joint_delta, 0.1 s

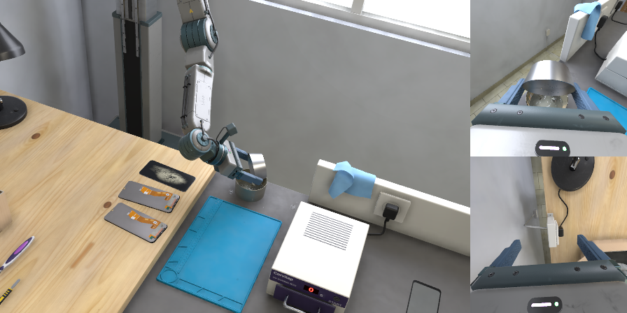R joints 48 0 68 0 -115 0, 724 -239 284, 0 0 -100, 0 100 0, 110. L joints 27 27 38 -30 -89 -67, 460 710 52, -49 69 -53, 82 57 -1, 88. Torso joints 919. Camera 1561 995 1060, -73 -23 -65, -37 92 9

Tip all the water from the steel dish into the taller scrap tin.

L501500499500501501490
